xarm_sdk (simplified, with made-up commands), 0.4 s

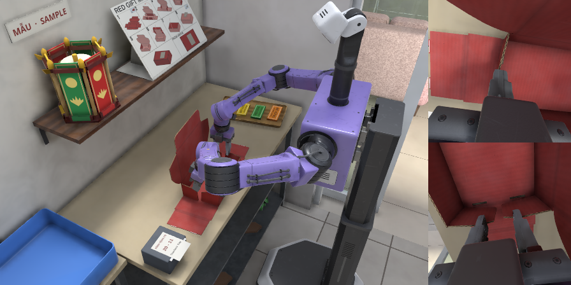R 487 -34 883, 1 0 -100, 100 4 1, 43. L 489 214 884, 29 0 -96, 0 -100 0, 0. Base. Camera -45 1104 1947, 35 -69 -63, -91 -42 -3
right.set_servo_cartesian([487.5, -34.2, 882.7, 179.6, 0.0, 92.4])
right.set_gripper_position(385)
left.set_servo_cartesian([488.7, 214.0, 883.9, -180.0, -16.7, -0.1])
left.set_gripper_position(0)
base.move(0.0, 0.0, 0.0)

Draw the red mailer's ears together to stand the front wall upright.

right.set_servo_cartesian([488.2, -34.5, 875.1, 180.1, 0.0, 92.3])
right.set_gripper_position(394)
left.set_servo_cartesian([479.2, 213.1, 856.4, -180.2, -0.1, 2.2])
left.set_gripper_position(326)
base.move(0.1, 0.0, 0.0)
